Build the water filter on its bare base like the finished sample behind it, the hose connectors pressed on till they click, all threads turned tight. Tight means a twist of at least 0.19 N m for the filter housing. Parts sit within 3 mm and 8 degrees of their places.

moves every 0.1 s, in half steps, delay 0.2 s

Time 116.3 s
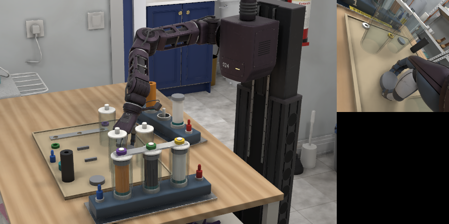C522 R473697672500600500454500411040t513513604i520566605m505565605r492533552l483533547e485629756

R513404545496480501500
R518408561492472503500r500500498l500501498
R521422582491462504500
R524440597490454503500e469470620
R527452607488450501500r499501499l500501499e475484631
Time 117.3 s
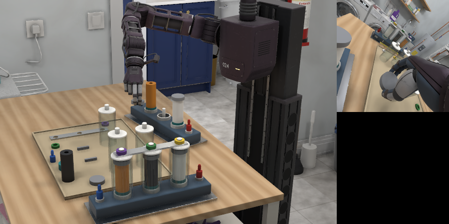C522 R480666705500599485505485401040t513512604i520565605m505565605r491534548l482535543e474614799

R525464608488446494500
R525472608488448494500
R522488593491454494500
R516508568494466495500e517516542
R510518540496478495500
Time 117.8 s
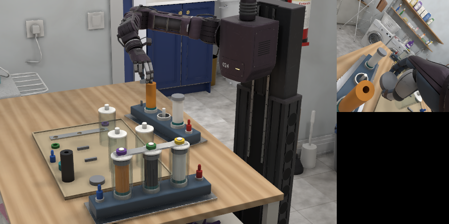C522 R487657731511597477545474415040t513513604i520565605m505565605r491535547l482535543e478623825

R506514518
R504506505
hold
hold
R503502498
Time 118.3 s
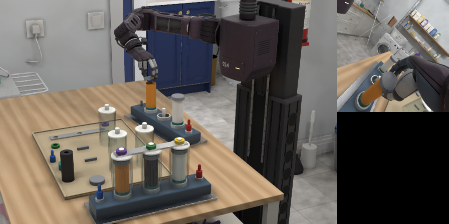C522 R489659741518595476558470424040t513513604i520565605m505565605r491535547l482535543e481626831

R502506496
R504510495
R504510495
R506510495
R507506492
R508502491503500500500
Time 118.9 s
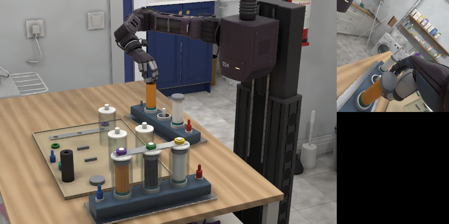C522 R489660740518595476558470424040t513513604i520565605m505565605r491535547l482535543e480626831

R508500491506500505500
R507502492512500509500
R505504494518500514500
R505506494522500516500
R505506494523500518500
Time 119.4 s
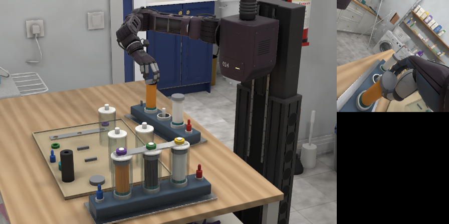C522 R490662739514597481559476423040t513512604i520565605m505565605r491535547l482535543e479626829

R505508496522500519500
R503506500518500514500
R501504502512500509500
hold
R502500499502500503500
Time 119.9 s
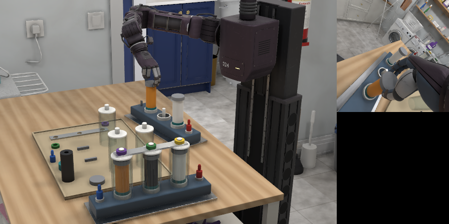C522 R490663739501600498561498420040t513512604i520565605m505565605r491535547l482535543e477622822

hold
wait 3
Rt500511498i499494499m500495499r500501500
R503498500t500503500i500498500m500499500
Rt500499500i500501500m500501500r500499500
R502494499t500497500i500504500m500504500r500499500
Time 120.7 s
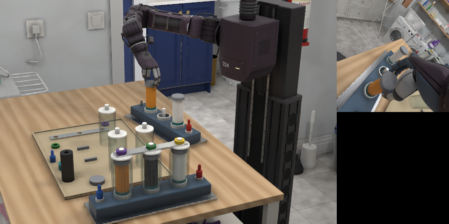C522 R490664739500600500561500420040t513512604i520565605m505565605r492535547l482535543e477621821

R494478499500502500500t500495500i500506500m500506500e504484505
R482460499500508500500t500490500i500510500m500511500r500499502l500498502
R454452502500518500500t500493500i500507500m500508500r500499505l500498505
R425454503500530500500m500504500r500499504l500500504
R402460503500538500500l500500502
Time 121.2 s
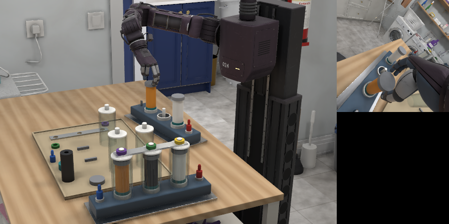C522 R489660739500600500559500419053t512506605i520572605m505571606r492534548l482535543e477619822

R394464504500542500500r500501503l500500501
R390466502500542500500t500501500r500501503l500500501
R391466504501542502500
R392466503501542502500r500500502l501500501
R392466503501542502500l501499502e498482477
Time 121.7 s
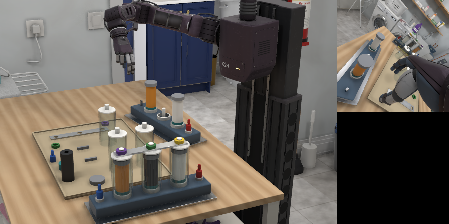C522 R466650740501600500533499406061t512502604i520576605m505576606r492534553l481533547e478617822

R390466502500544503500l500500501e496476468
R391466504500544503500l500500501
R395466503500542503500l500500501
R401470504501538502500
R420480502501532502500
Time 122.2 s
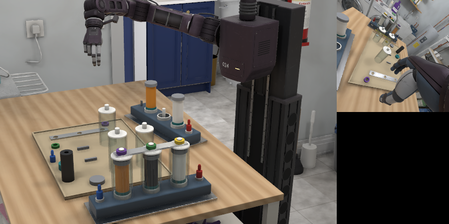C522 R439642741501600500498500400060t512503604i520576605m505576606r492534555l482533549e477612815

R441492501501524502500
R470498500500514503500
hold
R502498499
R503498500501500502500
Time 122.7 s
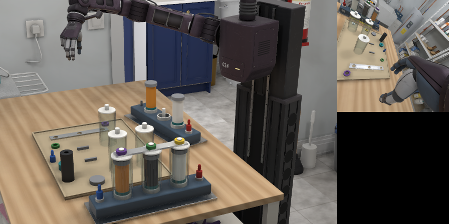C522 R421638742501600500474500403060t512503604i520576605m505576606r492534555l482533550e476610804

hold
hold
B500502500
B501506500
B502513500
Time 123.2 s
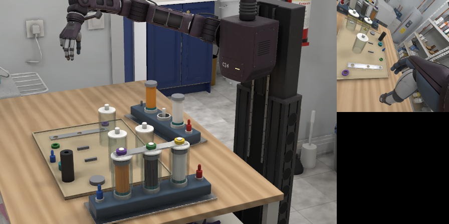C522 R421638742500600500473500404060t512503604i520576605m505576606r492534555l482533550e476610804

B503521500
B505528500
B506535499
B507542499
B507547499
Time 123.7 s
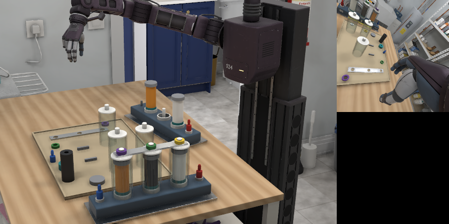C522 R425638735500600500474500404060t512503604i520576605m505576606r492534555l482533550e480610797

B508552500
B509557500
B510561499
B510565499
B510568499
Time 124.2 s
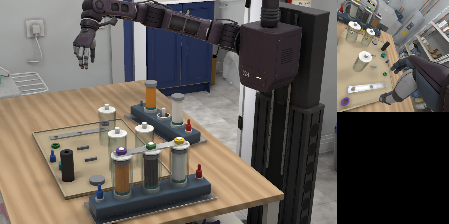C522 R438638714500600500473500404060t512503604i520576605m505576606r492534555l482533550e493610775

B511571499
B512572499
B512574499
B512574499
B511573499
